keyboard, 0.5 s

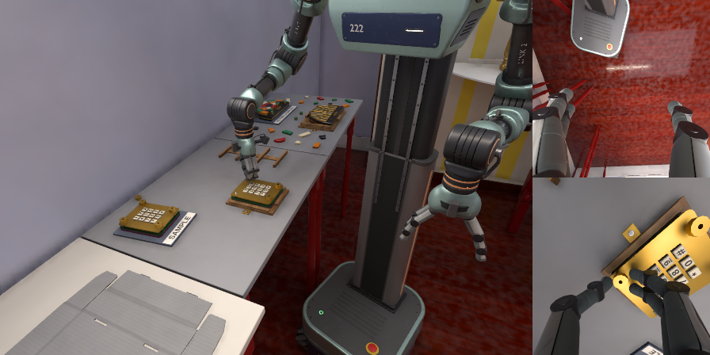R -94 566 938, 0 100 0, 42 0 -91, 22, tips 0 -20 145, 12 19 146, -12 18 146. L 352 505 510, 0 100 0, 85 0 -52, 126, tips 0 75 145, 12 -74 147, -12 -74 147. Base. Camera 621, -3 53 85, 100 6 0

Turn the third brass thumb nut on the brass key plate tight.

R> s1 q61
